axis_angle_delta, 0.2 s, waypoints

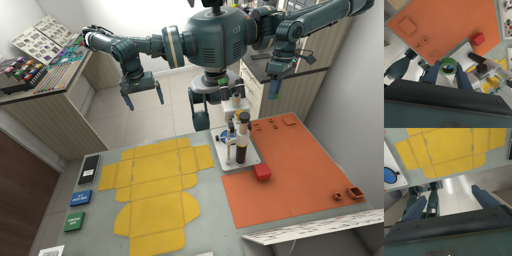R 320 -358 246, 0 0 -100, 0 -100 0, 110. L 385 124 218, 24 -17 -96, 62 -73 29, 38. Base. Camera 897 -208 667, -69 0 -73, 15 98 -14

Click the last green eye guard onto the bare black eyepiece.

right position: 0.0 0.0 0.0
left position: -4.5 0.5 3.6; rotation: 0.30 -0.52 -0.80 10.0; gripper: 0.0
